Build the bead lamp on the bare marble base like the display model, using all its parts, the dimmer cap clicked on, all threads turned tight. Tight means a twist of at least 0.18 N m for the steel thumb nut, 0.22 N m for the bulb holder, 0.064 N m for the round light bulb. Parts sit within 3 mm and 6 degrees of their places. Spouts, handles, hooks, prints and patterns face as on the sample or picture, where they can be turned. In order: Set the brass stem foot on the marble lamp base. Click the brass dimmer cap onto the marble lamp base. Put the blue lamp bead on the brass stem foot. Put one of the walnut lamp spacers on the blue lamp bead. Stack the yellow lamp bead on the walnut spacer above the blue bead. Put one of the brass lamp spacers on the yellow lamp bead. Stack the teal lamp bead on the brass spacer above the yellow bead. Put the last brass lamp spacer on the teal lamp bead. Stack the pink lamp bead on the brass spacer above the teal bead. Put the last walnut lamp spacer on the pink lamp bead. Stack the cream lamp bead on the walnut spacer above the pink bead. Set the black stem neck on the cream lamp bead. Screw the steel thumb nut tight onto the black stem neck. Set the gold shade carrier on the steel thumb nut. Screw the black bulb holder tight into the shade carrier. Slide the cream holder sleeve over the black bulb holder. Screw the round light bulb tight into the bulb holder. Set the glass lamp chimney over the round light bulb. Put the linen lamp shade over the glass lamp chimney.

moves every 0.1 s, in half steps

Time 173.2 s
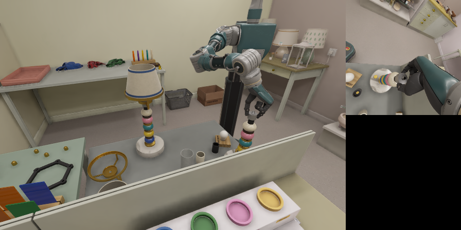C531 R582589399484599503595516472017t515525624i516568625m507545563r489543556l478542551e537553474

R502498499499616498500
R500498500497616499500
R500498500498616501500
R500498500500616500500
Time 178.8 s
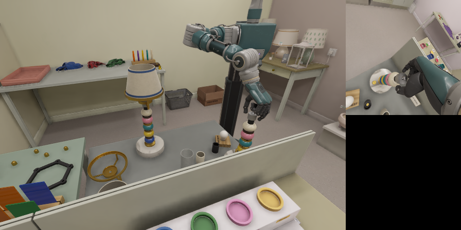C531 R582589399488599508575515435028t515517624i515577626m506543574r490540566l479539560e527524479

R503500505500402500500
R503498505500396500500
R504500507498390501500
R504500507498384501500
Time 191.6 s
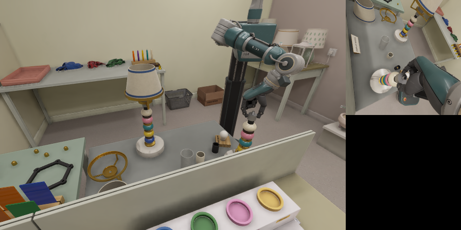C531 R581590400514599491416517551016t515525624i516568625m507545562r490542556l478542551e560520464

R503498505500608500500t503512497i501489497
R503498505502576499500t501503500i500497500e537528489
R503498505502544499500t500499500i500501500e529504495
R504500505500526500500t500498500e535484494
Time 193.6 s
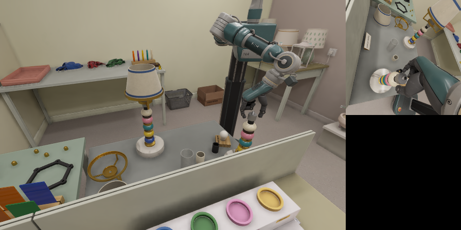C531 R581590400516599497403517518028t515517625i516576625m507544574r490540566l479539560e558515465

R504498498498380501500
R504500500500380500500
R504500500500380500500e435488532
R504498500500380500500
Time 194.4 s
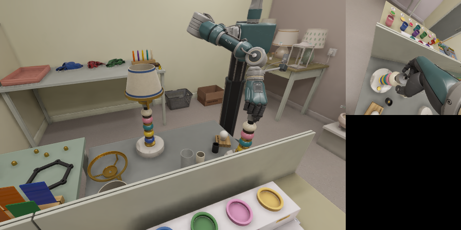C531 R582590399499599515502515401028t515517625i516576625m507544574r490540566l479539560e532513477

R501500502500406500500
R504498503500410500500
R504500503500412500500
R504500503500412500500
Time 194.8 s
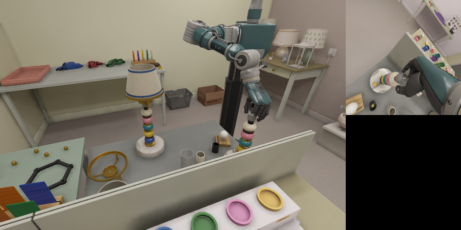C531 R582590399490599511560515421028t515517625i516576625m507544574r490540566l479539560e527521479

R503500505500408500500
R503498505500402500500
R503500505500396500500
R504500505500388500500e558534460
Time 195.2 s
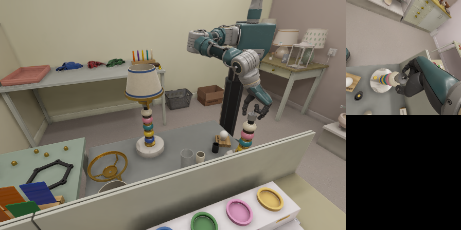C531 R582590399485599503594516469028t515517625i516576625m507544574r490540566l479539560e531531476

R504500507500382500500
R503498505500378500500e592510452
R501500506500378500500
R500496504498378501500
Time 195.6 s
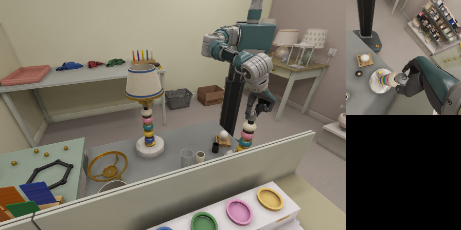C531 R582590400489599489579516559028t515517625i516576625m507544574r490540566l479539560e548534466

R499498507499378503500
R496498506500380504500
R495498504500382504500t500503500i500498500e579490484
R497496504499398503500t500509500i500492500
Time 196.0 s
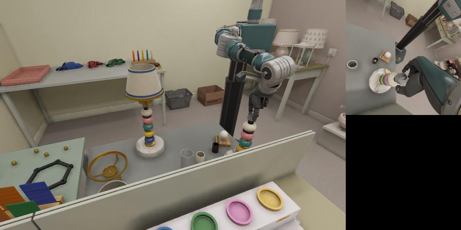C531 R582591400499599483518517597028t515517625i516576625m507544574r490540566l479539560e565534461

R497496504499420503500t500513500i500488500
R497498504499454503500t500512500i500488500
Rt500501500i500499500
R502500504t500507498i501494498m500500499r500501499l500500499
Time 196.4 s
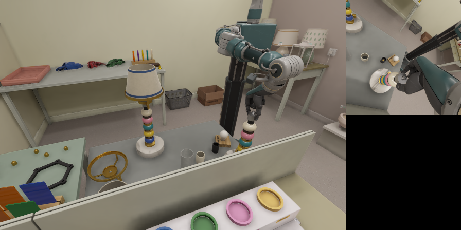C531 R582590400504599483481517597018t515524625i515570626m507544574r490540566l479539560e567532461

Rt501513496i502487496m500500497r500500497l501500497
R502500504500504500500t501517495i502484495
R502498504500528500500m500500497r500500497
R504498505500558500500t501518495i502482495m500500497r500500497l501500497
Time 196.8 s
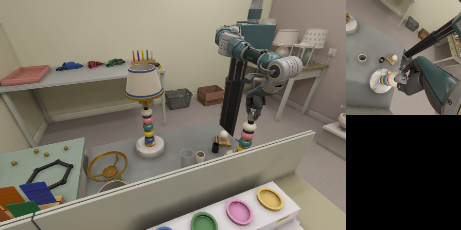C531 R582590400502599483494517598016t514525624i515568625m507544571r490540562l479539557e567533461

R504498505498588501500m500500497
R504498505498608501500m500500497r500500497
R505498502500618500500m500500497r500500497l500500498
R505498502499620498500e413496523
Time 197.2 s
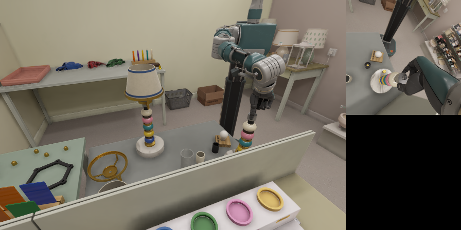C531 R582590400490599487564516575016t514525624i515568625m507544567r490540559l479539554e559535463

R504500500497620499500m500500497r500501498l500501498
R503498501497620499500
R504498498497622499500i503482495m500500497r500501499e406492544
R504498498497620499500m500501498r499501499l500501499
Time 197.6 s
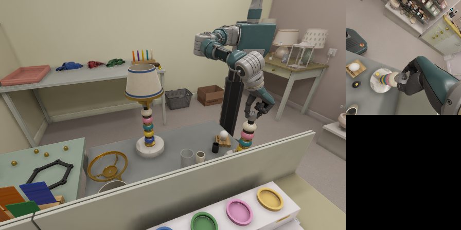C531 R582590399484599498599516501016t514525624i515568625m507544564r491541558l479540552e539534471

R502498499497614499500e435472541
R502498499499608498500
R502498499500602500500r500501499l500501499e469452528
R502498499500596500500
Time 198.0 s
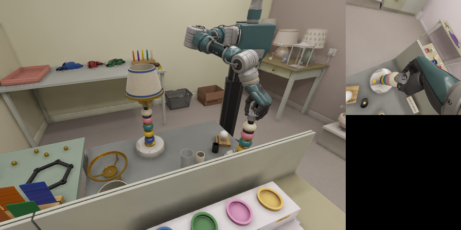C531 R582590399487599508578515440016t514525624i515568625m507545563r490541557l479541551e528526478

R500498500498594501500e500442509
R501498502498594501500
R501498502500592500500
R501500502500596500500e519490489
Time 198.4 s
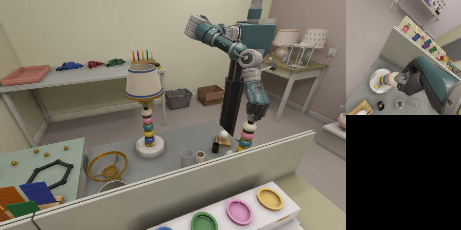C531 R582590399497599514518514403016t514525624i515568625m507545563r490542556l478542551e529516479

R499498503500604500500
R499498503500610500500
R499498503500616500500
R499498503500620500500
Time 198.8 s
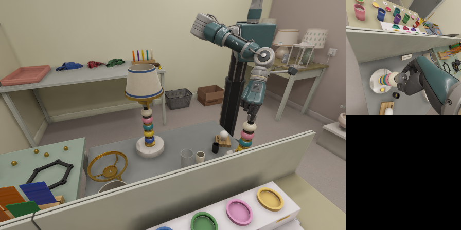C531 R582590399509599512443515419016t514525624i515568625m507545563r490542556l478542551e536515474

R500498504500620500500t504518495r500501499e568506462
R500498504500620500500
R500498504500620500500e572520465
R501500506502622499500
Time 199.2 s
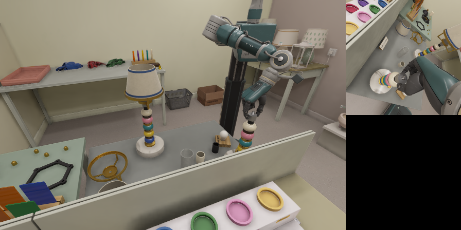C531 R582591399515599501402515489016t515525624i515568625m507545563r490543556l478542551e550517467

R501500506502622499500e572524474
R503498505499620498500
R503498505500620500500
R503498505499606498500t502511498i502490498
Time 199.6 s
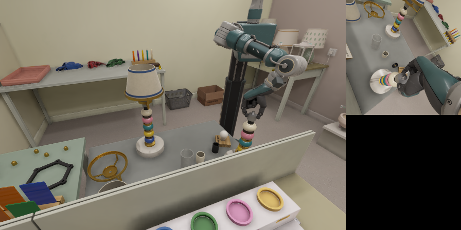C531 R581591400512599489428516567016t515525624i515568625m507545563r490543555l478542551e562523463

R504498505499570498500t500502500i500498500
R503498505500538500500t500499500i500501500
R503500505500522500500t501498500e520504495
R505502506502520499500t501498500i500502500e532482498
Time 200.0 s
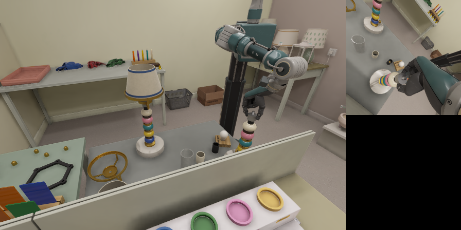C531 R582591400508599486450516585020t514522625i515569625m507545563r490543555l478542551e566526461

R504500503500522500500t501498500i500503500e547466499
R503496501497522499500t501494500i500507500m500499503r500498502l500499502e544468499
R501496502497516499500m500499506r500499504l500499503e530486497
Rt500496500r500498507l501497504
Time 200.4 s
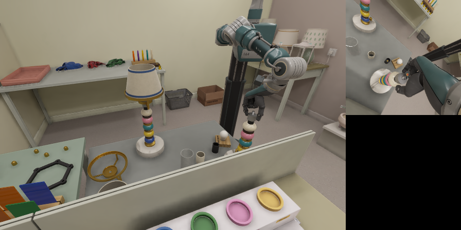C531 R582591400507599484461517591028t515517625i515576625m507544567r490541558l478541553e573519461

Rt500499500m499500506l501498505
Rm499500506l500499503
Rr500500502l500500503
R502498504500480500500r500500502l500500503
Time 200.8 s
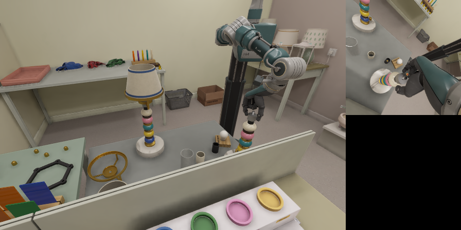C531 R581591400507599485460517590029t515516625i515577625m506544573r490540563l478539557e573519461

R500498504500452500500m500500501r500500502l501500502e485496501
R499498503500422500500r500500502l500500502e460498504
R498500501500398500500r500500502e443500506
R499498498500386500500e436498511
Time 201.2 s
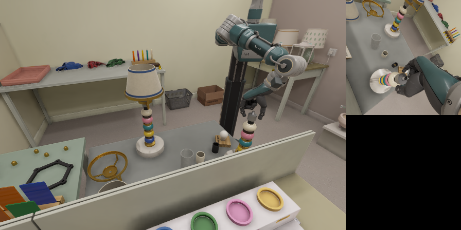C531 R581591400515599492416517552029t515516625i515577625m506544574r490540566l478539560e565517463

R504498498500384500500
R504498498498384501500
R504498498498382501500
R504498498500382500500
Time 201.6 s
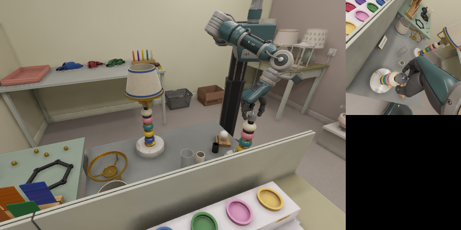C531 R582591399516599503403516482029t515516625i515577625m506544574r490540566l478539560e552513467

R504498498500382500500e436488529
R504500500500384500500
R505498502498384501500e436500534
R505498502500386500500
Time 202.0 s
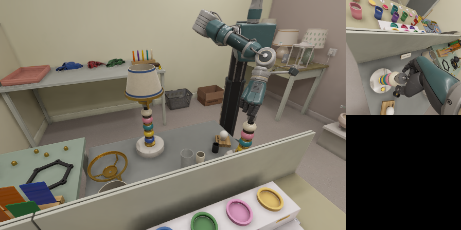C531 R582590399506599514458515411029t515516625i515577625m506544574r490540566l478539560e539512474

R505498502500390500500e447518528
R505502502500396500500
R504500503499404498500
R504500503499408498500
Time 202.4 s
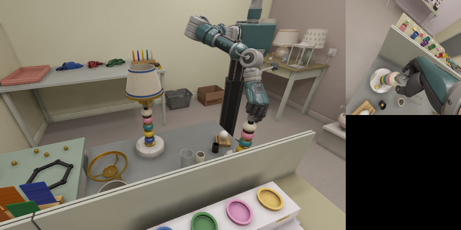C531 R582590399495599514528515405029t515516625i515577625m506544574r490540566l478539560e529516479

R504498503500410500500
R504500505500408500500e493566495
R504500505500406500500e500590491
R503500505500400500500
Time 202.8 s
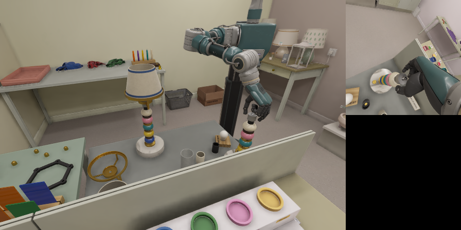C531 R582590399487599508580515442029t515516625i515577625m506544574r490540566l478539560e527529479

R501500506500394500500e540572472
R503498505500388500500
R504502507500388500500t500504500i500497500
R504496505498402501500t500509500i500491500
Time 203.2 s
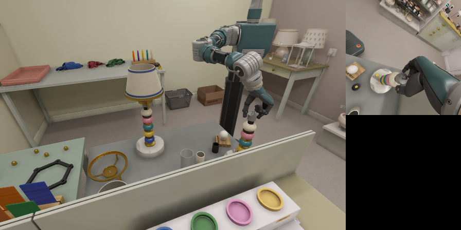C531 R582591400485599496598515514026t515518625i515575625m506544574r490540566l478539560e537539472

R503498505500424500500t500513500i500488500
R500498504500458500500t500512500i500488500
R502498504500484500500t500501499i500499499
Rt500508497i501493497m500500499r500500498l501500498
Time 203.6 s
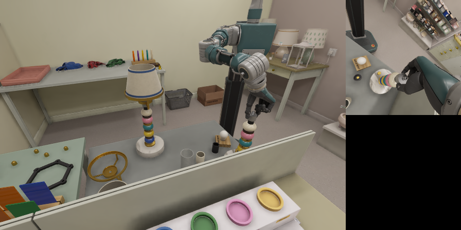C531 R582591400487599492591515539018t516523625i515569626m506544574r490540566l478539560e545540468

Rt500514495i502487495m500500497r500500497
Rt500517496i502485496l501501497
Rt500517496i502485496m500500497r500500497
R503496501m500500497r500500497l501500497
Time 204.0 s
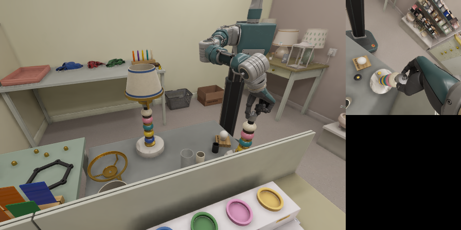C531 R582591400487599492591515539016t516524624i515568625m506544570r490540563l479540557e545540468

Ri502485496m500500497r500500497l500500498
R503496501m500500497r500500497l500500498
R503496501498500501500m500500497r500500497l500500498
hold
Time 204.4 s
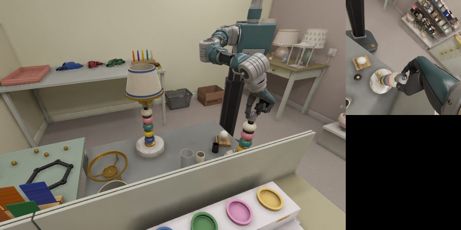C531 R582591400487599492591515539016t516525624i516568625m506544567r490540560l479540554e545540468

Rm500500497r500501497l500501498
R503496501500516500500e491490504
R504496500500542500500
R504496498498570501500m500501498r499501499l500501499
